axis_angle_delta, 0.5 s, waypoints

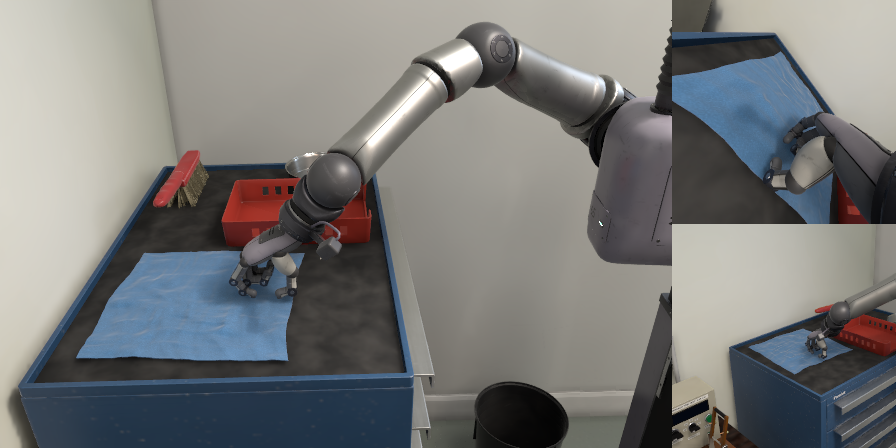R 599 133 967, 1 0 -100, 100 7 1, 14, tips 14 20 90, 14 58 91, 5 37 62, -9 34 55. Camera 417 793 1438, 11 -88 -47, -99 -11 -2

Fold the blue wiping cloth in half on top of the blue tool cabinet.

position: 0.0 0.0 -1.2; rotation: -0.09 -0.98 0.16 0.1; gripper: 1.4; thumb: 0.0 -0.1 -0.1; index: 0.0 0.0 0.0; middle: 0.0 0.0 0.0; ring: 0.0 0.0 0.0
